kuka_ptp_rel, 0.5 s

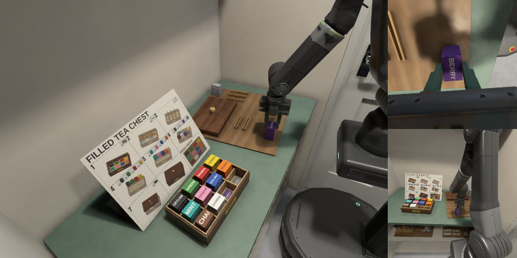R joints -13 35 112 0 33 102, 426 18 78, 0 0 -100, -100 -3 0, 33. Torso joints 473. Base. Camera 348 755 667, 41 -65 -64, -89 -45 -11

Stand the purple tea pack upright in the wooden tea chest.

PTP_REL {A1 0.12, A2 -5.78, A3 -1.07, A4 0.45, A5 6.49, A6 -0.47}
GRIP(23.2)
